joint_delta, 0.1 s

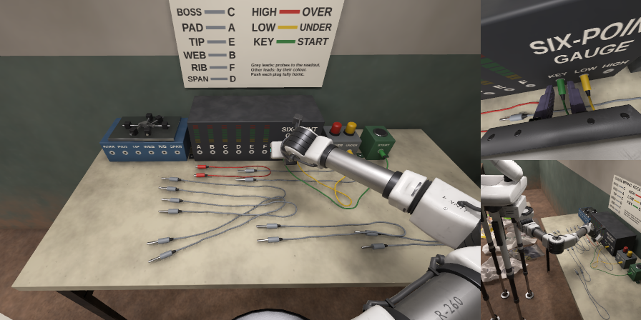R joints 52 93 -97 114 -123 53 53, 833 83 859, 63 23 -74, 36 -93 2, 25. Torso joints 575. Base. Head 20 44. Camera 248 28 1371, 68 24 -69, 34 -94 0

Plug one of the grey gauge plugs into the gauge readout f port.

R528516509512564459408500 B500500500
